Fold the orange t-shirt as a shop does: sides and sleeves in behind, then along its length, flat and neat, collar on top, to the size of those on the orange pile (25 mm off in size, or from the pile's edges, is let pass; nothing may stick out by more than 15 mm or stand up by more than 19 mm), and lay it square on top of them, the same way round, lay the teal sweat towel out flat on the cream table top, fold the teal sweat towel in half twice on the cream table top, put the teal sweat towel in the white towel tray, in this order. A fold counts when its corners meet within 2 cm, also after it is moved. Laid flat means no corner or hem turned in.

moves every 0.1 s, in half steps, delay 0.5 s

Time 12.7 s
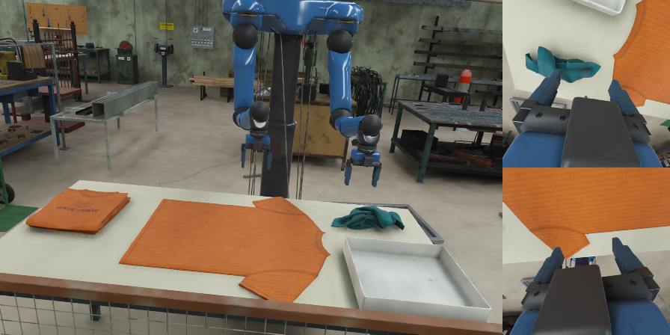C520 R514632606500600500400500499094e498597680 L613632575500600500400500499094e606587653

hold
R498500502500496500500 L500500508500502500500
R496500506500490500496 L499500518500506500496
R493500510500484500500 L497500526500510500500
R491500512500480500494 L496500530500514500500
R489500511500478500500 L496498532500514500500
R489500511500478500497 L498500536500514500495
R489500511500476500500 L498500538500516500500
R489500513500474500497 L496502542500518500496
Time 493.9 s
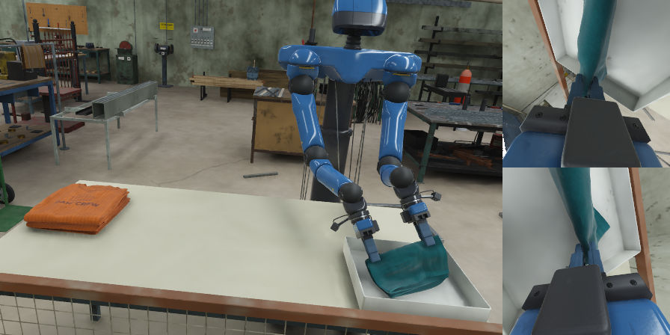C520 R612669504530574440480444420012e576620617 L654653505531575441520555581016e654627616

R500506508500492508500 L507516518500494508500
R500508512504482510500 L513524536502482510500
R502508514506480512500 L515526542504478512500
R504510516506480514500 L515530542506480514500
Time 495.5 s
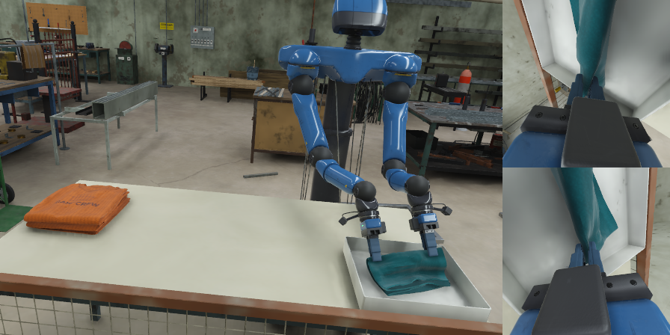C520 R615672510514580442488443418012e582621620 L659664509514581442512556582016e662631620

R493434474482504515500 L495456472482504515500
R493438468482506513500 L495456462482504513500
R495444462482506511500 L495458454482504511500
R495458452484504508500 L494466444482504507500
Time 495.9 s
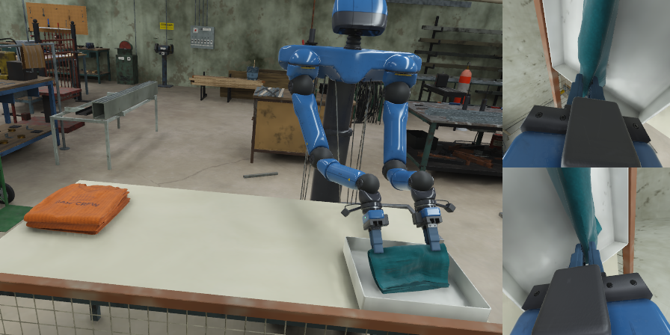C520 R614660507506574433491434425012e583623621 L658655506505575434509566575016e663632622

R492472440486504504500 L494478438484504504500
R490488434488502502500 L492492434488502502500
R492500434490500500500 L492500434490500500500
R494506444492500500500 L494506444492500500500
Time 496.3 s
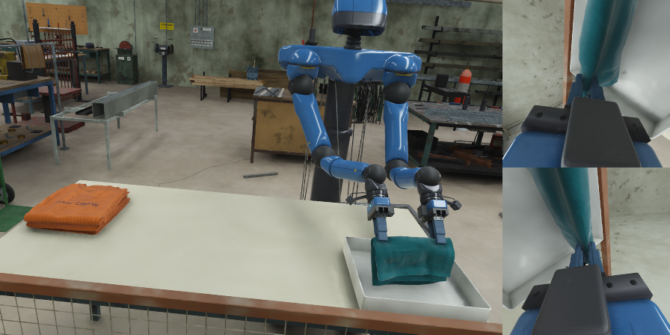C520 R613647501496565424495424435012e586619619 L657646498497566425505575566017e665630619

R495508460494500500500 L495508460494500500500
R497506480 L497504480
hold
L500498502
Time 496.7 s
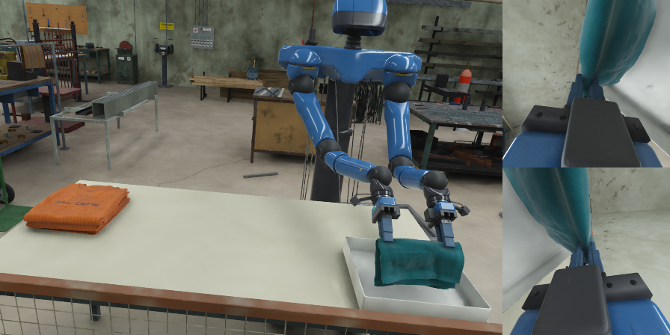C520 R611644487494558419496419442012e587608609 L656644483494558419504581558017e665623610

hold
hold
hold
hold
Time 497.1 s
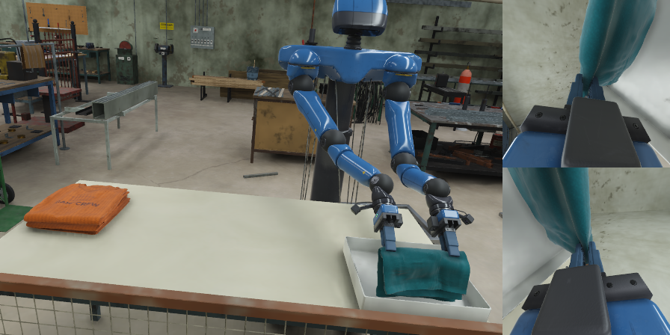C520 R611645481494556417496417444012e588598604 L655645478494556418504583556017e664618606

hold
hold
hold
hold
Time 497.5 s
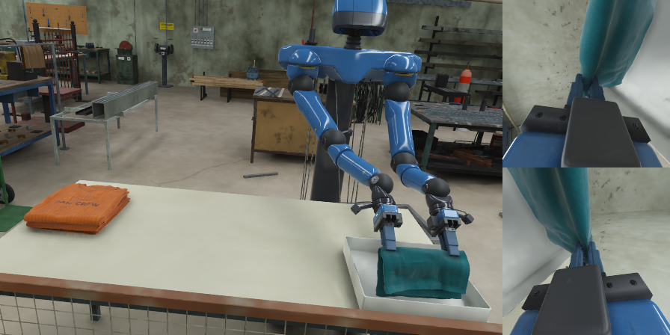C520 R611645481494556417496417444012e588598604 L655645478494556418504583556017e664618606

hold
hold
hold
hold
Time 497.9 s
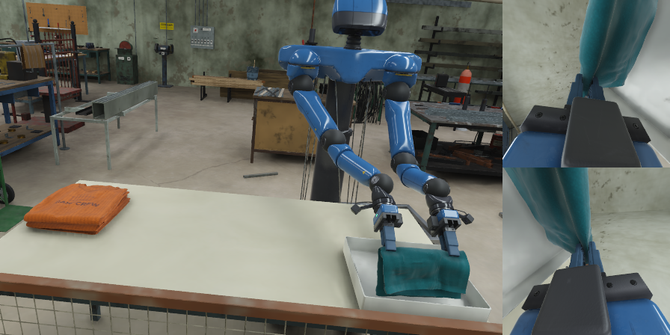C520 R611645481494556417496417444012e588598604 L655645478494556418504583556017e664618606

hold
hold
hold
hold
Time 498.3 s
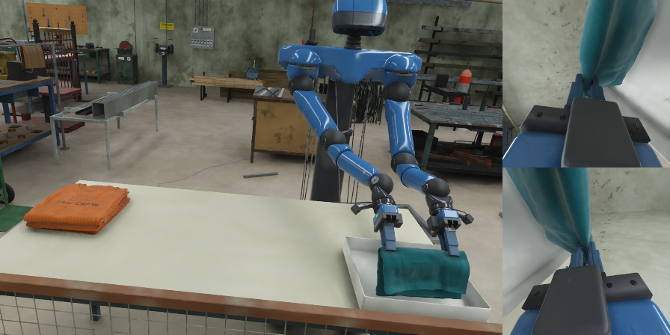C520 R611645481494556417496417444012e588598604 L655645478494556418504583556017e664618606

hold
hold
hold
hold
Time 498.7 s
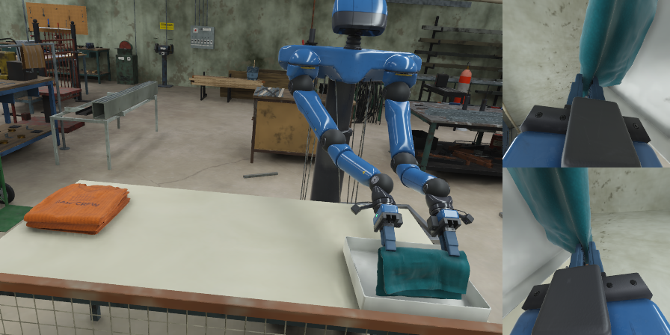C520 R611645481494556417496417444012e588598604 L655645478494556418504583556017e664618606

R500510500 L500512500
R500522504 L500524504
R501524522 L503524522500500500500
R503520542502500500500 L503518544502500500500
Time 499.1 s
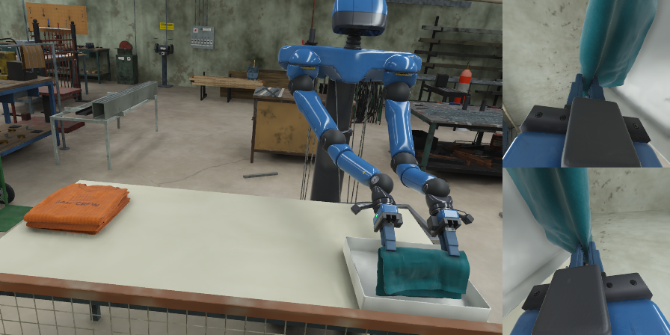C520 R611645481494556417496417444012e588598604 L655645478494556418504583556017e664618606

R502514554504500500500 L504512554504500500500
R502510558504500500500 L504510556504500500500
R504514556504500500500 L504514556504500500500
R504520554504500500500 L506520554504500500500
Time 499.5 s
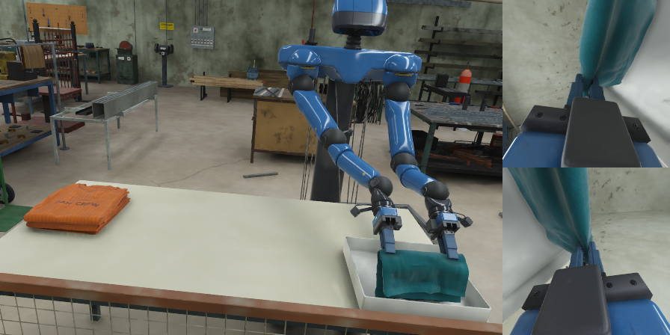C520 R611648482494556417496417444012e589597603 L655648479494556418504583556017e664619606

R503526550506500500500 L505526550506500500500
R503530548508502500500 L503530546508500500500
R501532544512502500500 L503532544510500500500
R501536540514500500500 L503534540514500498500
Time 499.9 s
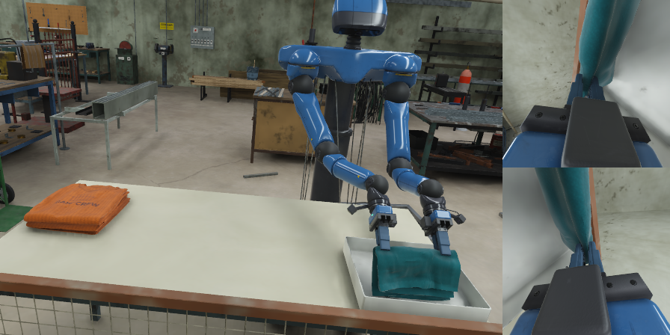C520 R612652495494559419496419441012e586617617 L656652492494559420504581559017e665629618

R503536534514500500500 L503536536514500498500
R503536530512500500500 L501536530514500500500
R501524518508500500500 L501524518
hold
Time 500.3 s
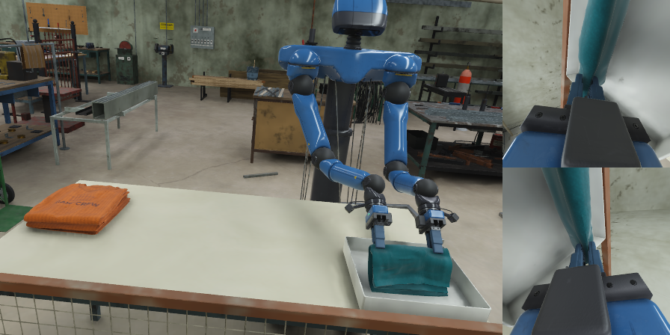C520 R612659505494564423496423436012e585625624 L657659502494564423504577564017e666635626

hold
hold
L500500500
R500498500 L500498500
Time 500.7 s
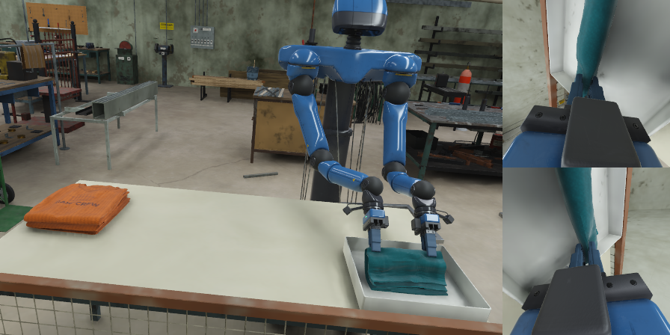C520 R613666512494570429495428430012e585627627 L657666508495570429504571570016e666637629

R500490494496504496500 L500484488496504496500
R500482484490508490500 L499468474490508490500
R497478478486508490500 L497462464486510490500
R497478474486510492500 L495462460484510492500
R499478472486510494500 L497466458486508494500
R501480470488510496500 L499472456490508496500
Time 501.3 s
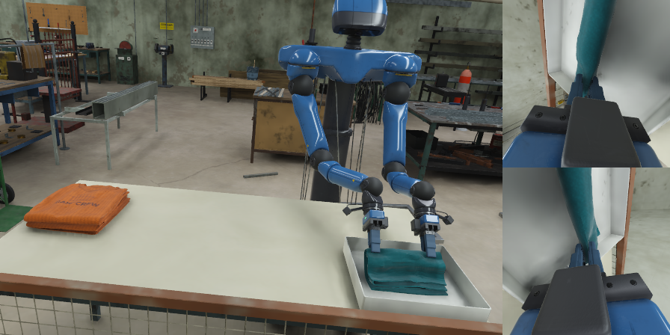C520 R613665511494570429495429430012e585627627 L657665508495570429505571570016e666637629

R499486470492510498500 L499480458492510498500
R499490474494510500500 L497488462494510500500
R500494484 L497494476496506500500
hold
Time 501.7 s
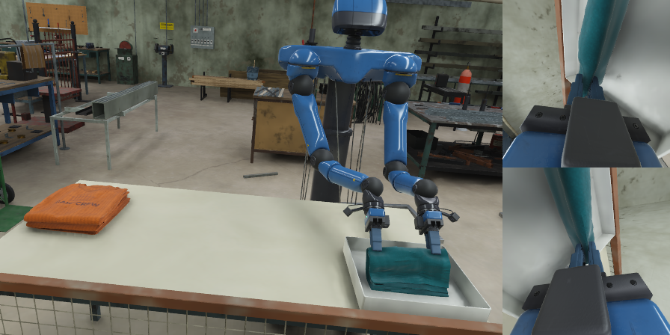C520 R612661506494563423485423438012e585626626 L656658500494563423515577562017e666634625

hold
L500498502
hold
hold
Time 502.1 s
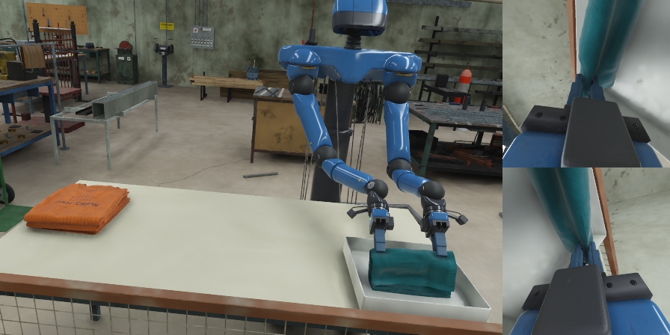C520 R613658500488558420481419444012e588620620 L656654491489559420520580556017e666629617

hold
hold
hold
hold
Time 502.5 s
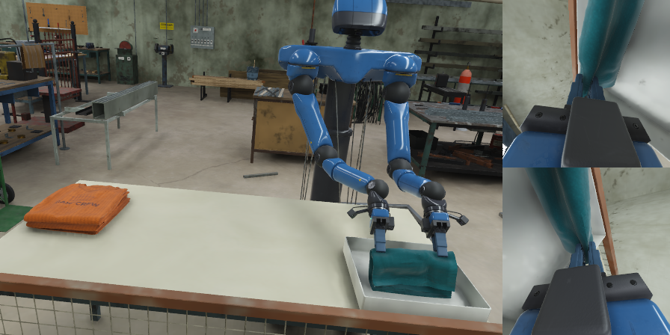C520 R612658500489558420481419444012e587620620 L656654491489559420520580556017e666629617

hold
R498500502500500504500 L502506504500500504500
R498502502502498508500 L502514506500498508500
R500504506502498508500 L502518506500498508500
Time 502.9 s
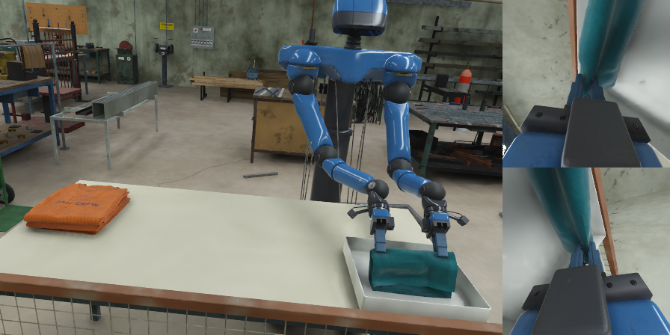C520 R613658500489558420481419444012e587620620 L656654491489559420519580556017e666629617

R500504508502500508500 L500518508502500508500
R498506514502498506500 L501516518502496506500
R499508518504492504500 L503514530504492504500
R499514522504492504500 L501516536504492502500
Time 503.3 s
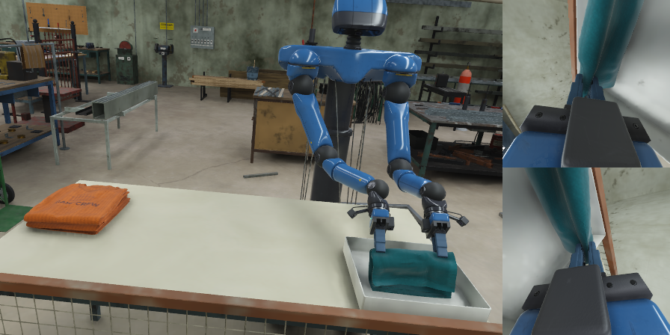C520 R612659500488559420483419444012e588620620 L656656491487559420517581557017e667629618

R501514524504494502500 L501518534504494502500
R501520526506496502500 L503522528506496500500
R501520522508498502500 L501524524508498500500
R500514514506500500500 L500516514506500500500
